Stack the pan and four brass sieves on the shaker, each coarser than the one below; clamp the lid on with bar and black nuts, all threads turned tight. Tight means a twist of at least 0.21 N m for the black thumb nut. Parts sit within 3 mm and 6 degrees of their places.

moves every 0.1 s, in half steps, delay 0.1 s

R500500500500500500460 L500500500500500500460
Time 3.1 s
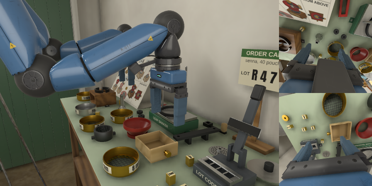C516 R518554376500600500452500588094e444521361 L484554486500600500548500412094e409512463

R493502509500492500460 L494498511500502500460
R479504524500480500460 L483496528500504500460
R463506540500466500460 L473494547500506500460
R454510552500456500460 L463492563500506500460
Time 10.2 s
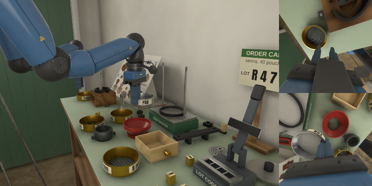C516 R498565440499600498447498415004e443516384 L413571533500600500498500400030e373524465

R593496489501528498500
R582498506501522498500
R565498518501516498500
R547498522501510498500
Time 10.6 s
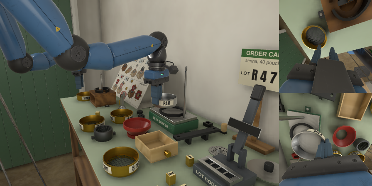C516 R520564437499600499429499429004e459507389 L413570533500600500498500400030e373524465

R531498519501506498500
R514498511
hold
R497498500501500498500
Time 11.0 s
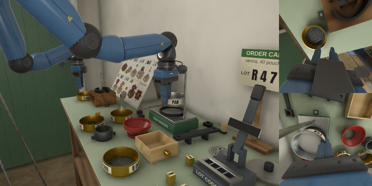C516 R526564441500600499426499432004e463503392 L413571533500600500498500400030e373524465

hold
hold
hold
hold
hold
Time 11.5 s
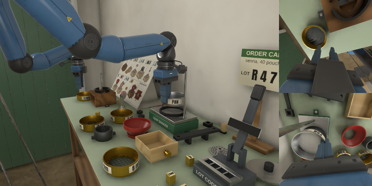C516 R526564441500600500426500432004e462503392 L413571533500600500498500400030e373524465

hold
R499512502
R498526506
R498534506
R499536504
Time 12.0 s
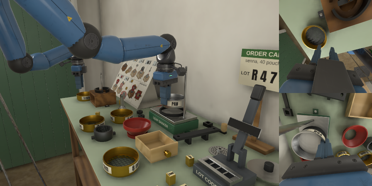C516 R525568442500600500426500432004e463502393 L413570533500600500498500400030e373524465

R499530502
R500522500
hold
hold
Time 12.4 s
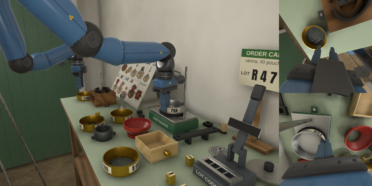C516 R525574442500600500426500432004e463502393 L413571533500600500498500400030e373524465

R498502499
hold
R500502500500500500523
hold
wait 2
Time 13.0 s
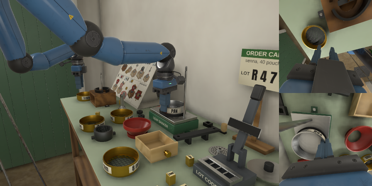C516 R525574442500600500426500432004e463502393 L413570533500600500498500400030e373524465

hold
hold
hold
hold
R498482499
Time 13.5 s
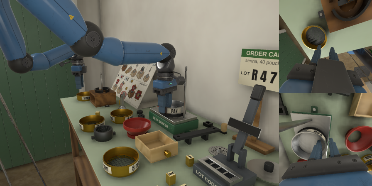C516 R525575442500600500426500432027e463502393 L413571533500600500498500400030e373524465

R498466499500500500503
R488454496
R472452491500496500500
R444466481500492500500
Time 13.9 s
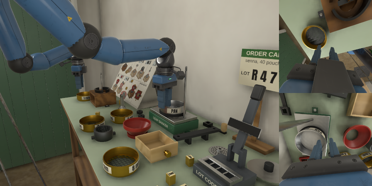C516 R524567441501600500427500432030e460505391 L413571533500600500498500400030e373524465

R415484472499488502500
R399496466499486502500
R398500465500486500500
R399502466500488500500
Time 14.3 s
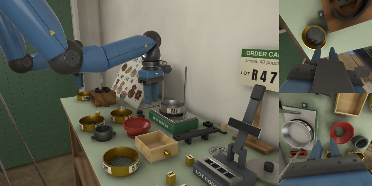C516 R509563436501600500432500427030e448514384 L413571533500600500498500400030e373524465

R401504468499488502500
R408504471499488502500
R423504475500490503500
R439502480500492503500
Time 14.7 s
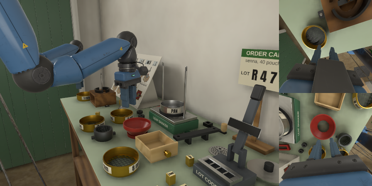C516 R485564429501600500440501420030e430523371 L413571533500600500498500400030e373524465

R456502485499494502500
R476502491
R492500497500498500500
hold
